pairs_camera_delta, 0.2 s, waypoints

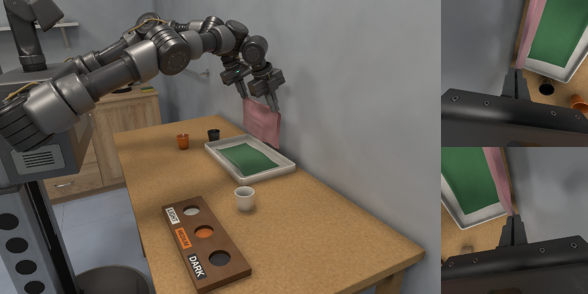R 184 -133 1027, 37 79 49, 84 -51 18, 2. L 95 -210 1220, 37 79 49, -84 51 -18, 2. Base. Camera 526, -6 -92 -40

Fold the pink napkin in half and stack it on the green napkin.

R: position x=+0 y=+1 z=+0 rotation rx=-0.1 ry=+0.0 rz=+0.0 grip=+2 | L: position x=+0 y=-1 z=-1 rotation rx=+0.1 ry=+0.0 rz=+0.2 grip=+3 | base forward=+0 left=+0 turn_left=+0.0
